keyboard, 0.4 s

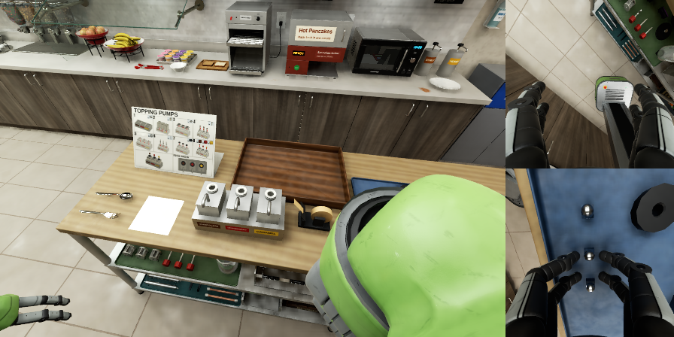R 549 776 326, 0 100 0, 17 0 98, 27, tips 19 -22 147, 18 21 147, -18 21 147, -18 -21 147. L -512 611 94, 0 100 0, 82 0 57, 126, tips 18 74 147, 18 -74 147, -18 -74 147, -18 74 147. Base. Head -35 45. Camera 801, 0 71 71, 100 0 0

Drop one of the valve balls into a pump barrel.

R> x27 thumb 0 7 0 index 0 -7 0 middle 0 -7 0 ring 0 7 0
